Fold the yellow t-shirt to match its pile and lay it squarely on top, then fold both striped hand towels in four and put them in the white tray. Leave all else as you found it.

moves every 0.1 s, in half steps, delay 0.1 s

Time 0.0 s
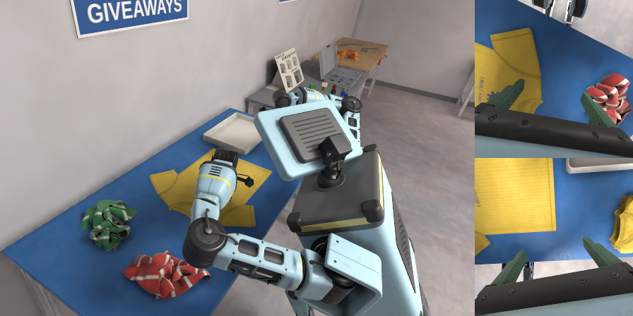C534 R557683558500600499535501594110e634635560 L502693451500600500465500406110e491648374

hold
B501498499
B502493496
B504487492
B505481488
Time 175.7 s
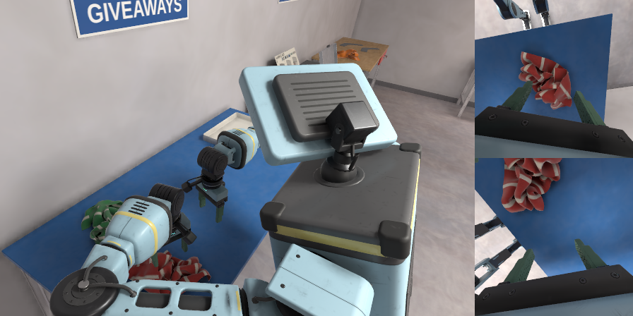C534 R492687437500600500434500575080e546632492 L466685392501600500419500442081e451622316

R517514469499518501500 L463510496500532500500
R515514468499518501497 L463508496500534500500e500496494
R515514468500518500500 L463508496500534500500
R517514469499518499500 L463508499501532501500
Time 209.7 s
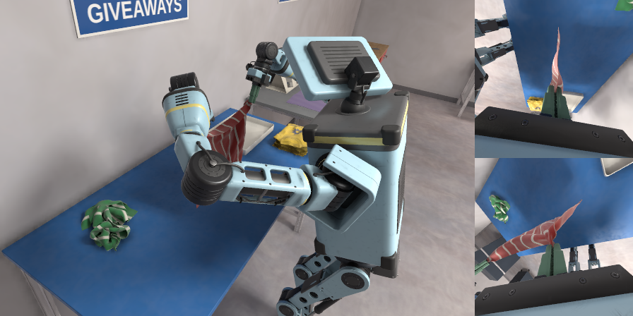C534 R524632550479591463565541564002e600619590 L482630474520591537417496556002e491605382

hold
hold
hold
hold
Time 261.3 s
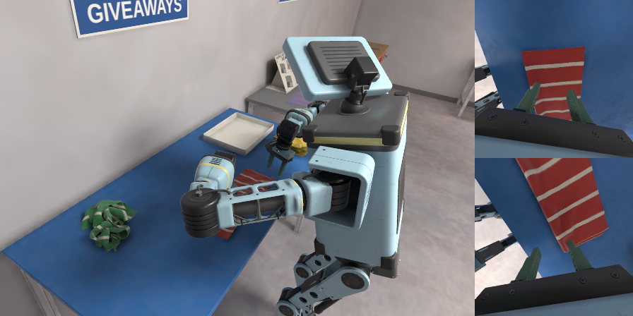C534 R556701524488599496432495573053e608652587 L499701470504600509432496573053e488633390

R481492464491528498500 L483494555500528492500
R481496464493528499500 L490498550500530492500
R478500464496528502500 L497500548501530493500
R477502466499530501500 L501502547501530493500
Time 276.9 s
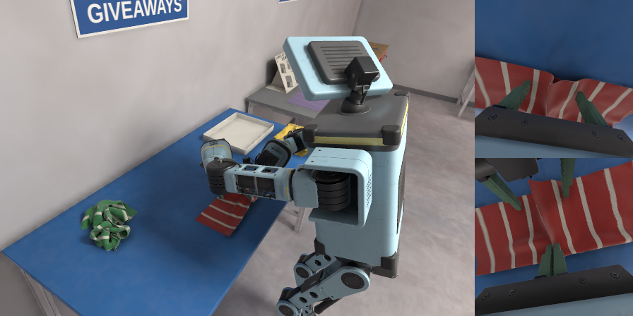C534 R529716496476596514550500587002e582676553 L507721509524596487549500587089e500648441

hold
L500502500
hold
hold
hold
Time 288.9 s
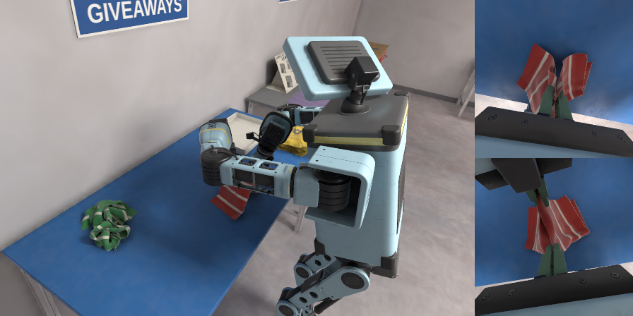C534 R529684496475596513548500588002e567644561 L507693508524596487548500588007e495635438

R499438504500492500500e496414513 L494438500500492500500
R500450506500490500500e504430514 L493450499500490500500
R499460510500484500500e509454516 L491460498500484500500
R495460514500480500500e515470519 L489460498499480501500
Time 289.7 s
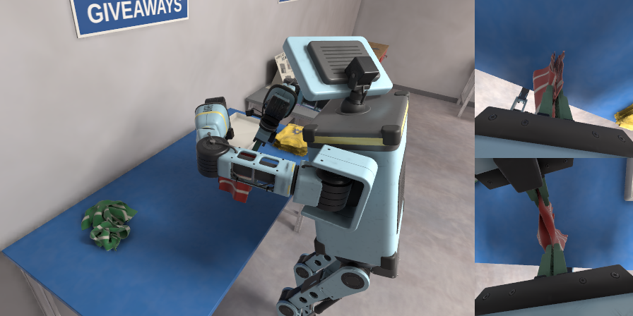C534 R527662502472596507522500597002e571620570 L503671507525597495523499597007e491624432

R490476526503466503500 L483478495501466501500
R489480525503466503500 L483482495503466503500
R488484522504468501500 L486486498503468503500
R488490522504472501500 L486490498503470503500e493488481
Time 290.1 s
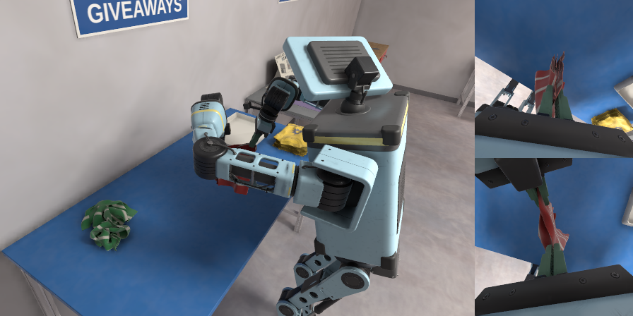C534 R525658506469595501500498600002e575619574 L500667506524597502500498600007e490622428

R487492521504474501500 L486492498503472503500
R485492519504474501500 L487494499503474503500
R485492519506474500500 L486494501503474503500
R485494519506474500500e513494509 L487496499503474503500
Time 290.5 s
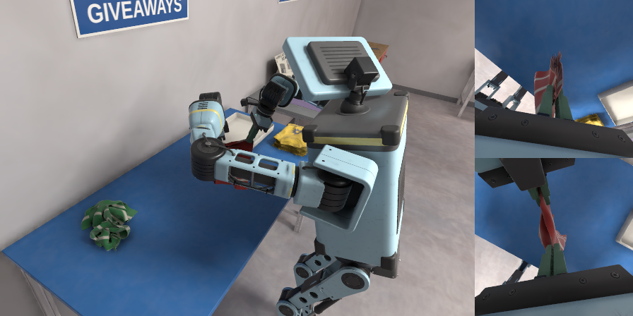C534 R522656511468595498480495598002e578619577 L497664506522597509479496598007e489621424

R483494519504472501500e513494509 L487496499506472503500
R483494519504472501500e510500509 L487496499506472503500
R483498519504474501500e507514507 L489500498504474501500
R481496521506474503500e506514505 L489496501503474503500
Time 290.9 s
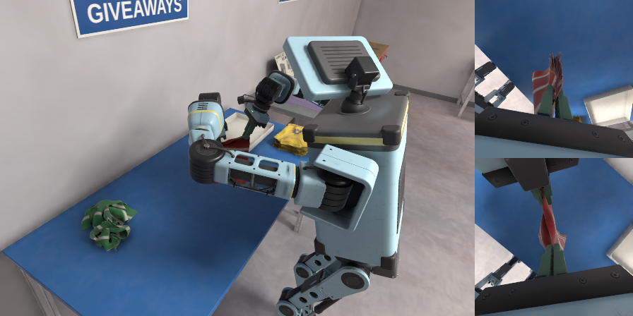C534 R518654515468595494458492590002e581619579 L495663506517597517458492590007e488620419

R480494522506474503500 L489494501504472504500
R480498522506472500500 L490500499506472503500
R478496521506472503500 L490496499506472503500
R477496520506472503500 L490496499506472503500
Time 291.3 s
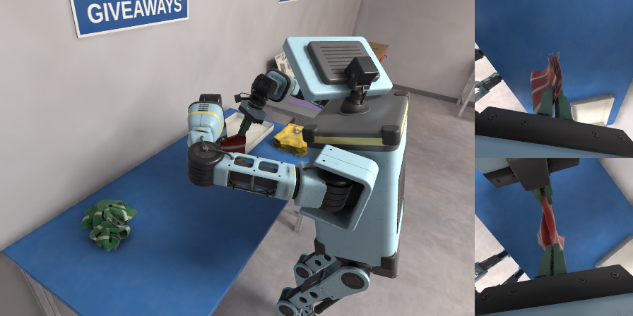C534 R514653520468594491440488579002e582620580 L492662506511597524441488579007e487620416

R476498521506472503500 L490498502506472503500
R476498521506472503500 L490498502506472503500
R474498520506472503500 L492498500506472503500e499492486
R474498520506472503500 L492498500507472504500
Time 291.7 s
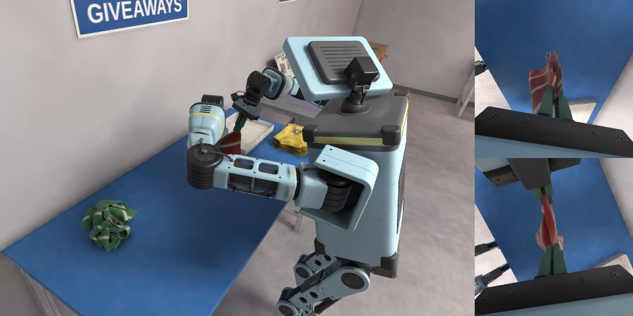C534 R509653524468594488427484566002e582621580 L491662507505596529427484567007e487620414

R477498517506476503500 L493498502506476503500
R482500514504482501500 L496502502504480501500
R488500508504488501500 L496500502504486501500
R492500506503492500500 L497500500
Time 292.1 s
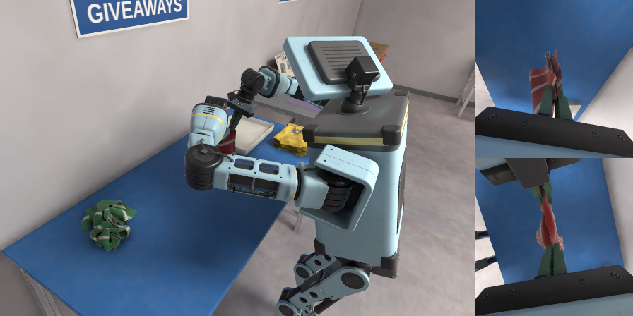C534 R504653527469594486417481552002e581621579 L489662507498594533417480552007e487619411

R497500503501496501500 L499500499500498500500
hold
hold
hold
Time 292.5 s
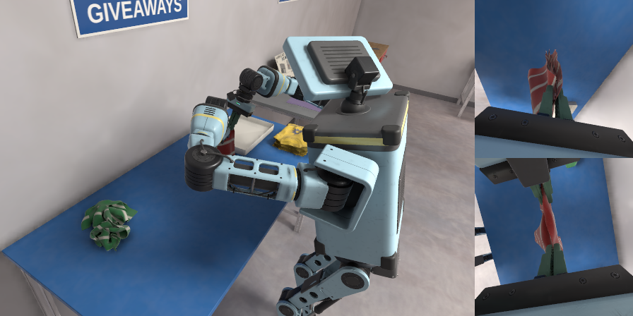C534 R503653528469594486415479548002e581621579 L489662507497594534415480549007e487619411

hold
hold
hold
hold
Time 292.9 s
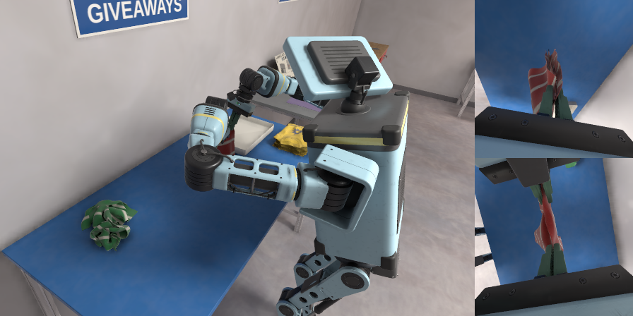C534 R503653528469594486415479548002e581621579 L489662507497594534415480549007e487619411

hold
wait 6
B500499500
B500496500
B500493500
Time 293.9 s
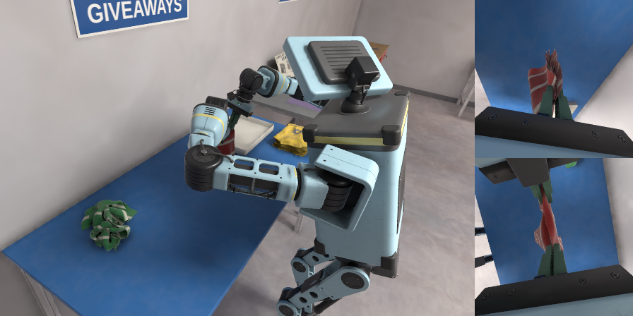C534 R504653528469594486415479548002e581621580 L489662507497594534415480549007e487619412

B501490500
B501486500
B501483500
B501481500
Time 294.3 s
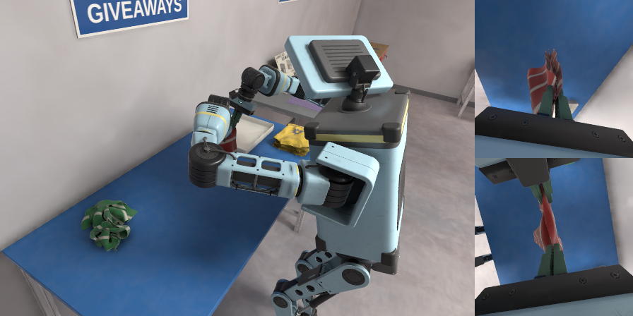C534 R506653532469594486415479548002e583621583 L491662512497594534415480549007e489619415

R501498501 B501479500
B501476500
B501473500
B501471500
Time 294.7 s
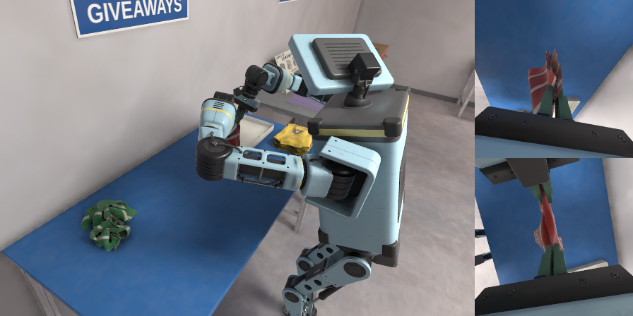C534 R510653541469594486415479548002e587621591 L495662520497594534415480549007e493619423

B501469500
B502467500
B502465500
B502464500
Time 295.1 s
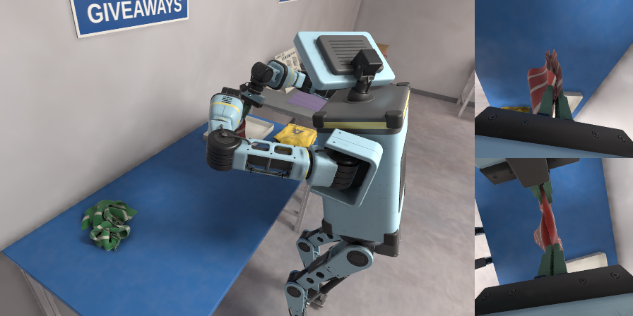C534 R516653553469594486415479548002e593621603 L502662532497594534415480549007e499619435

B501463501
B502462501
B502461500
B502460500
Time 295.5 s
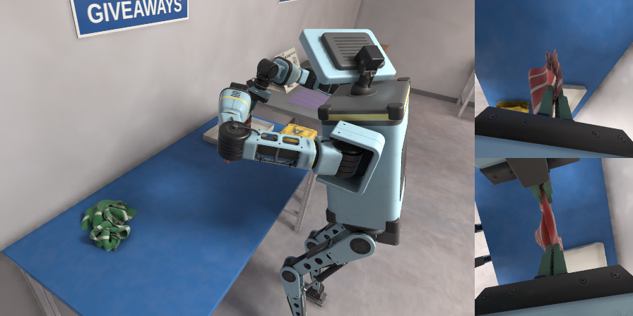C534 R524653569469594486415479548002e602621621 L510661548497594534415479549007e508619453

B502460500
B502460500
B501460500
B501460500
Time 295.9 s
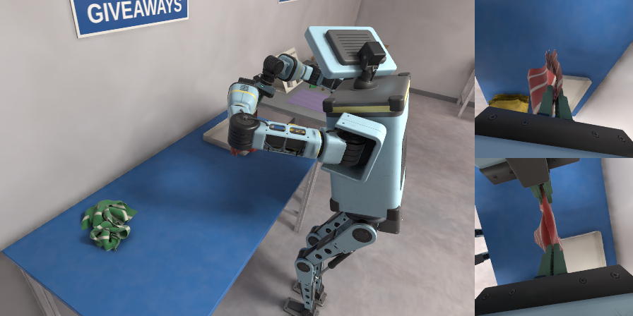C534 R532653585469594486415479548002e610621636 L518662564497594534415480549007e516619468

B502461500
B502462500
B502463500
B502465500
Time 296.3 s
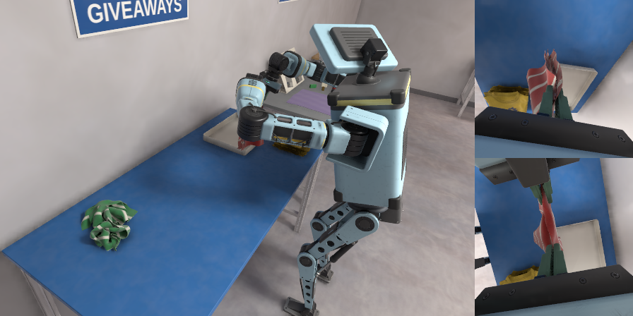C534 R540653600469594486415479548002e617621651 L525662579497594534415480549007e523619483

B502467500
B501468500
B501470500
B501472500
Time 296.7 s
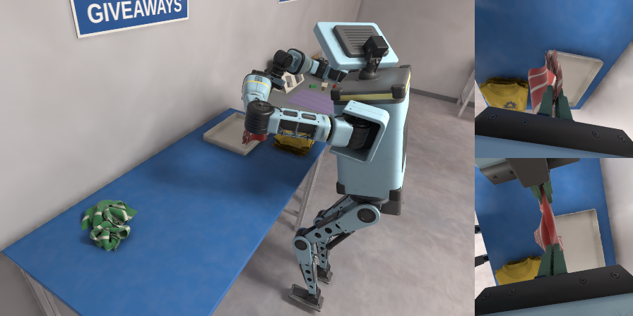C534 R545653611469594486415479548002e622621660 L531662590497594534415480549007e528619492

B501475500
B501477501
B501480501
B501483500
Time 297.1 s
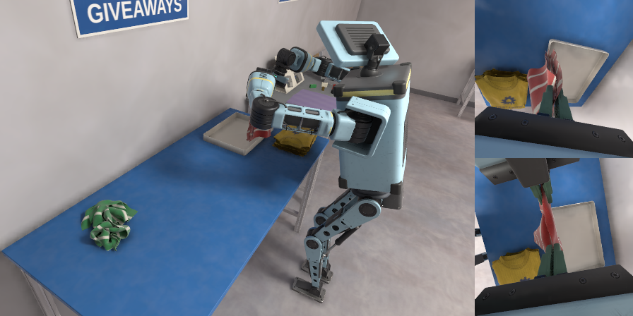C534 R550653620469594486415479548002e627621670 L536662599497594534415480549007e533619502

B501486499
B501488500
B500491500
B500494500
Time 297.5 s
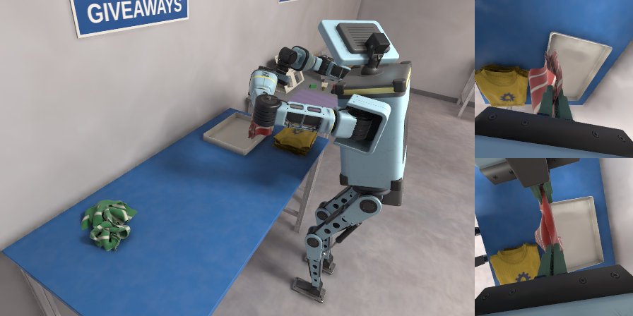C534 R553653626469594486415479548002e630621677 L538662605497594534415480549007e537619509

hold
hold
B500499500
B500498500
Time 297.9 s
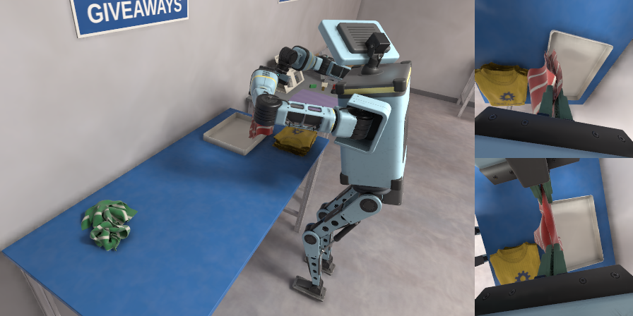C534 R553653626469594486415479548002e631621677 L539662605497594534415480549007e537619509

B500497500
B500496500
B500495500
B501494500
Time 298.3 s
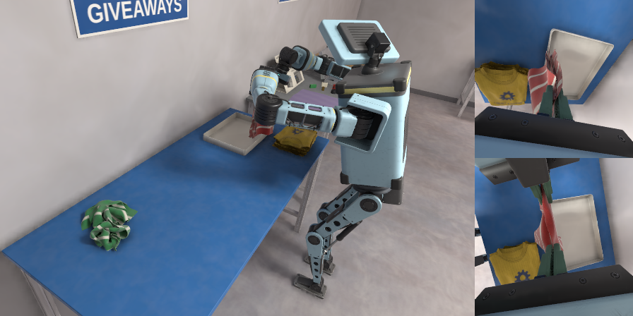C534 R554653627469594486415479548002e631621678 L539662606497594534415480549007e537619510

B501493500
B500492500
B500492500
B500492500
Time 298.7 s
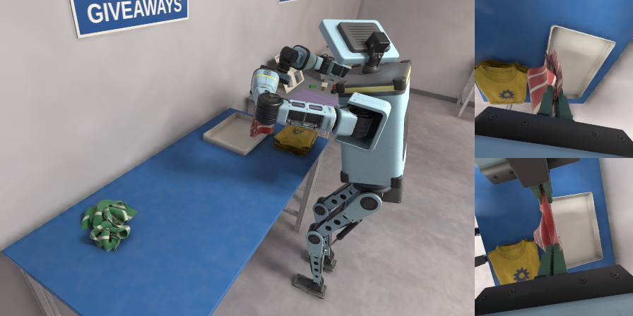C534 R555653630469594486415479548002e633621682 L541662610497594534415480549007e539619514

B500491500
B501490500
B501490500
B501490500
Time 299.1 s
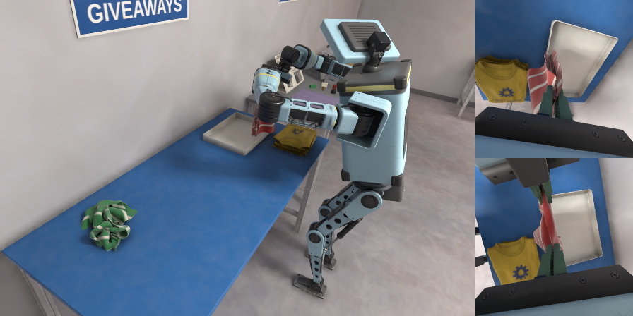C534 R557653634469594486415479548002e635621685 L543662613497594534415480549007e541619517

B500489500
B500489500
B500489500
B501489500
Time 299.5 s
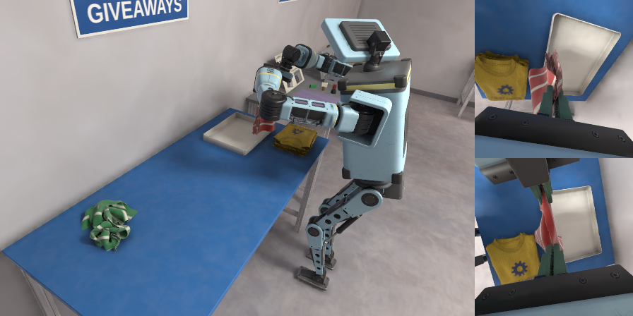C534 R559653638469594486415479548002e637621689 L545662617497594534415480549007e543619521

B501489500
B501489500
B500490500
B500490500
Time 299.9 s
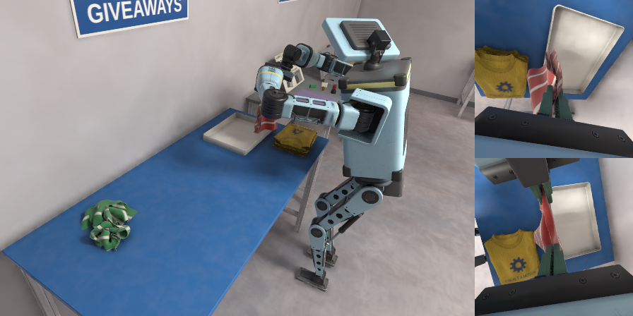C534 R561653642469594486415479548002e639621694 L547662622497594534415480549007e545619526

B500490500
B501491501
B501492500
B500492500
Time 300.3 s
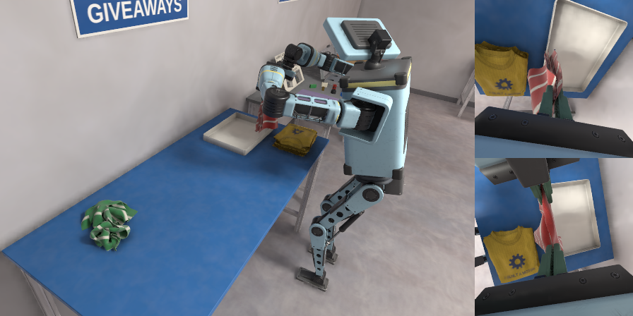C534 R563653646469594486415479548002e640621697 L549662625497594534415480549007e547619529

R500500500 B500493500
B500493500
B500494500
B500495500
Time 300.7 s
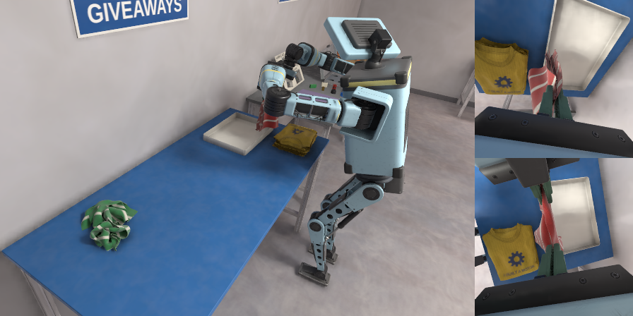C534 R564653648469594486415479548002e642621699 L550662627497594534415480549007e548619531

B501496500
B501497500
B500498500
hold
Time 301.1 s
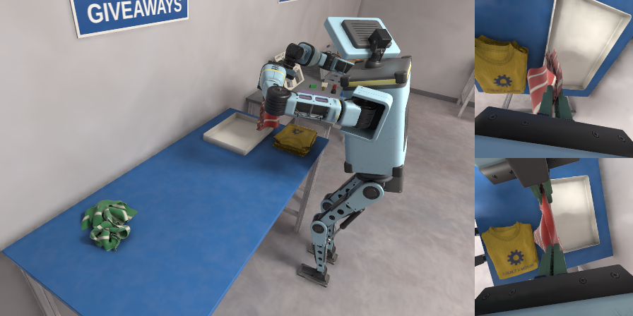C534 R565653650469594486415479548002e642621701 L550662629497594534415480549007e549619533

hold
hold
hold
hold
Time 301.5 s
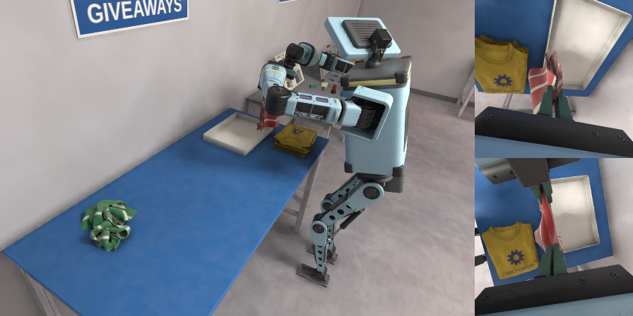C534 R565653650469594486415479548002e643621701 L551662629497594534415480549007e549619533

hold
hold
R500500500 L500500500
hold
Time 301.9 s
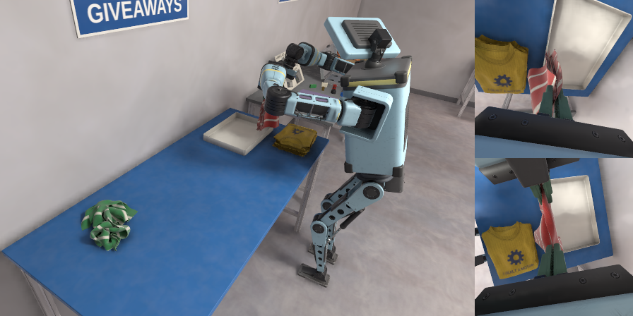C534 R565653650469594486415479548002e642621701 L551662629497594534415480549007e549619533

hold
hold
hold
hold
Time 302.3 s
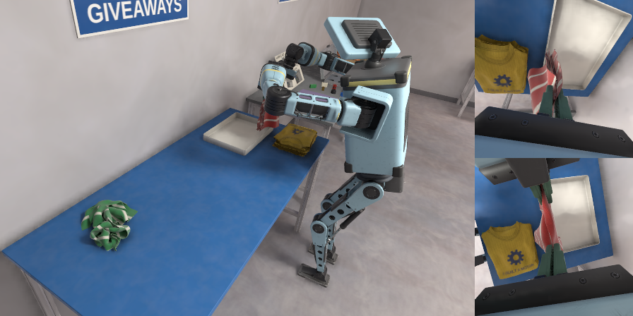C534 R565653650469594486415479548002e642621701 L551662629497594534415480549007e549619533

hold
hold
hold
hold
